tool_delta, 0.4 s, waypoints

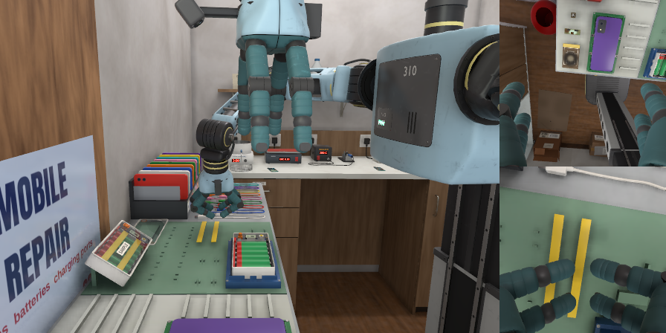R -80 306 864, -1 97 24, 98 -4 19, 12, tips 19 -14 109, 19 14 109, -19 14 109, -19 -14 109. L 20 37 372, 0 100 0, -12 0 99, 112, tips 19 66 131, 19 -66 131, -19 -66 131, -19 66 131. Base. Camera 351, 0 20 98, 100 -1 0

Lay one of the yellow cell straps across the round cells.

R507499523499504518500t500499500i500501500m500501500r500499500 L500500500500500500500 B500500500
